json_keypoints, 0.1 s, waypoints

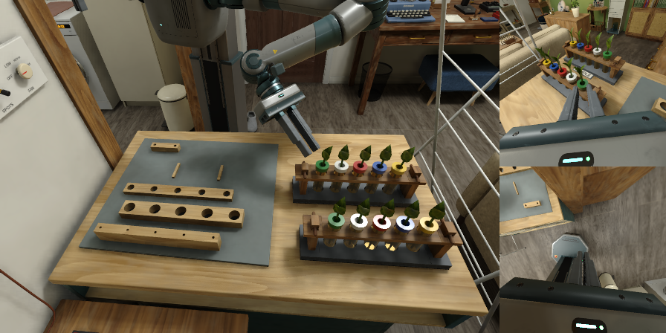R 373 -141 1260, 0 0 -100, 0 -100 0, 4. L 467 637 1012, 35 75 -57, 91 -42 0, 20. Base. Camera 998 744 1485, -62 -33 -71, -43 90 -5
{"right": {"points": [373.3, -140.7, 1379.8, 372.8, -129.3, 1259.7, 372.8, -153.3, 1259.9]}, "left": {"points": [424.9, 547.7, 1080.4, 484.7, 628.7, 1012.1, 448.4, 645.6, 1012.1]}, "base": [0.0, 0.0, 0.000]}

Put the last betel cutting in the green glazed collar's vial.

{"right": {"points": [373.2, -141.6, 1379.4, 373.0, -128.2, 1259.3, 373.0, -155.2, 1259.4]}, "left": {"points": [410.0, 508.0, 1120.3, 470.4, 588.6, 1052.1, 434.3, 605.7, 1052.1]}, "base": [0.0, -0.1, 0.000]}
